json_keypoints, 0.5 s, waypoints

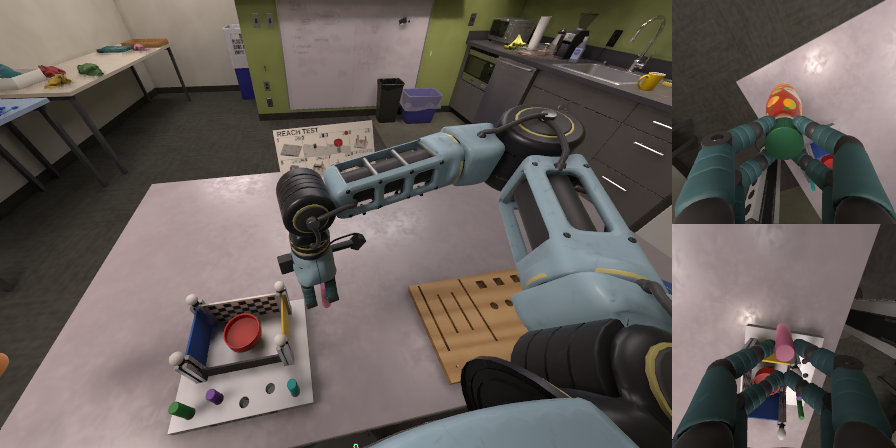R 359 -103 1009, 0 -1 -100, -100 9 0, 14, tips 19 -15 130, 19 16 131, -19 6 127, -19 -7 127. L 491 471 1146, 0 0 -100, 74 -67 0, 16, tips 19 16 130, 19 -16 130, -19 -12 130, -19 12 130. Base. Camera 128 -33 1426, 64 -31 -71, -43 -90 0
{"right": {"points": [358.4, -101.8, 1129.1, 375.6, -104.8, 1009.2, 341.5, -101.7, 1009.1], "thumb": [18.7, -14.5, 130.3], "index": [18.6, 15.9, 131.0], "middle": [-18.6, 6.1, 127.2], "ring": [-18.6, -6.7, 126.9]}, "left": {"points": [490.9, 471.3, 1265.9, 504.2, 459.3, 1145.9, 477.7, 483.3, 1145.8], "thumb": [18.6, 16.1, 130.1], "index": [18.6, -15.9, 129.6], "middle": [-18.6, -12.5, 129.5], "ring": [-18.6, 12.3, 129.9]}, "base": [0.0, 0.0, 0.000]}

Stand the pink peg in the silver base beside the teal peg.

{"right": {"points": [316.1, 37.6, 1128.0, 326.2, 36.8, 1008.0, 305.9, 38.6, 1008.0], "thumb": [18.7, -4.8, 126.5], "index": [18.6, -1.1, 124.0], "middle": [-18.6, 2.7, 126.1], "ring": [-18.6, -2.9, 125.0]}, "left": {"points": [490.5, 471.2, 1267.8, 498.1, 464.2, 1147.8, 482.9, 477.9, 1147.8], "thumb": [17.4, -8.8, 117.2], "index": [25.6, 20.1, 105.1], "middle": [-10.6, 15.5, 113.5], "ring": [-10.6, -16.7, 112.9]}, "base": [0.0, -0.1, 0.000]}
